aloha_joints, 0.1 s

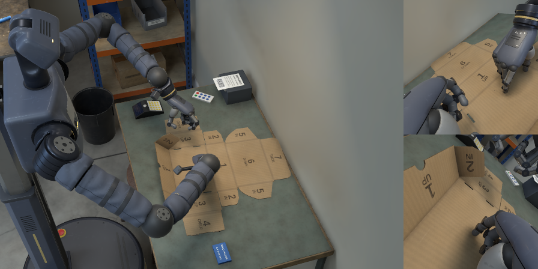R joints 55 34 -78 83 90 -51 -50, 510 -72 16, 1 0 -100, 6 100 0, 53, tips 13 0 124, 13 93 125, 6 44 73, -9 41 65, -21 40 59. L joints 69 51 -92 112 54 -39 53, 487 92 105, -14 -29 -95, -90 43 0, 26, tips 16 -18 108, 16 -74 107, 6 -44 73, -10 -40 65, -22 -39 58. Torso joints 739. Base. Camera 221 -1229 1543, 17 66 -74, 97 -25 0
[1.196, 0.888, -1.607, 1.963, 0.947, -0.689, 0.932, 0.27, 0.016, -0.018, 0.108, 0.016, -0.074, 0.107, 0.006, -0.044, 0.073, -0.010, -0.040, 0.065, -0.022, -0.039, 0.058, 0.965, 0.597, -1.359, 1.457, 1.578, -0.892, -0.876, 0.56, 0.013, 0.000, 0.124, 0.013, 0.093, 0.125, 0.006, 0.044, 0.073, -0.009, 0.041, 0.065, -0.021, 0.040, 0.059, 0.739, 0.000, 0.000, 0.000]

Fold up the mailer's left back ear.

[1.266, 0.889, -1.663, 1.902, 1.143, -0.636, 0.633, 0.30, 0.016, -0.017, 0.108, 0.016, -0.077, 0.107, 0.006, -0.044, 0.074, -0.010, -0.040, 0.066, -0.021, -0.039, 0.059, 0.948, 0.591, -1.363, 1.431, 1.588, -0.888, -0.904, 0.54, 0.015, 0.002, 0.125, 0.015, 0.093, 0.125, 0.006, 0.044, 0.073, -0.009, 0.041, 0.065, -0.021, 0.040, 0.059, 0.738, 0.000, 0.000, 0.000]
